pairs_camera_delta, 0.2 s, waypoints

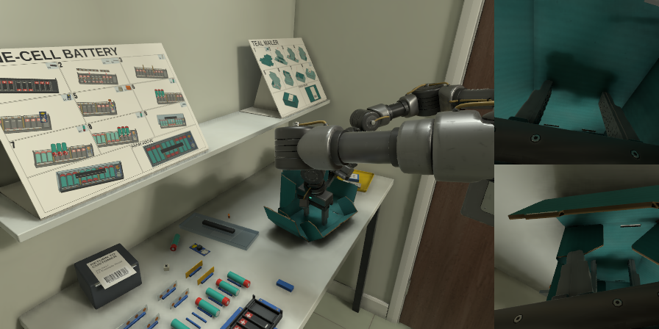R 279 90 1161, -48 85 22, 67 51 -54, 0. L 236 181 1087, 14 81 57, -70 -33 64, 64. Base. Camera 613, 0 -92 -39

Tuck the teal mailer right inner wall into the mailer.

R: position x=+1 y=+7 z=+4 rotation rx=-0.3 ry=+0.2 rz=-0.8 | L: position x=+0 y=+15 z=+6 rotation rx=+0.8 ry=-0.3 rz=+1.1 grip=+1 | base forward=+0 left=+0 turn_left=+0.0
